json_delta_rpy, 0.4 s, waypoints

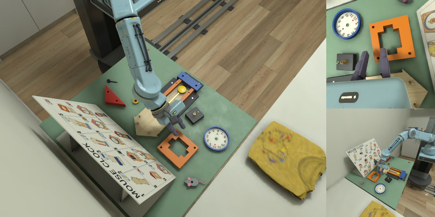R 744 -401 812, 74 -3 -68, -3 -100 2, 28. Base. Camera 917 -676 1610, -30 35 -89, 74 67 1

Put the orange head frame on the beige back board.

{"arm": {"position": {"x": 10.4, "y": 0.4, "z": -8.7}, "rotation": {"roll": 0.1, "pitch": 0.2, "yaw": 0.0}}, "base": {"forward": 0.0, "left": -0.1, "turn_left": 0.0}}
